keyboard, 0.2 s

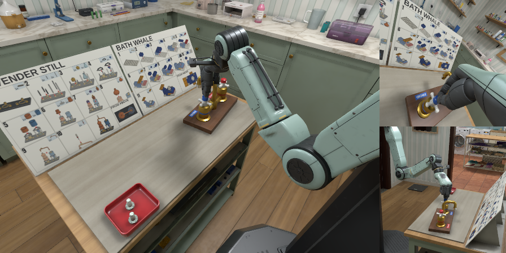R 77 407 678, -1 100 4, -14 -4 99, 0, tips 19 50 149, 24 63 150, 8 52 87, -13 48 77. Base. Camera 561, 2 65 76, 100 -4 0

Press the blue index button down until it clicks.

> f11 thumb -2 -16 7 index -3 16 8 middle 0 1 -3 ring 0 0 -2
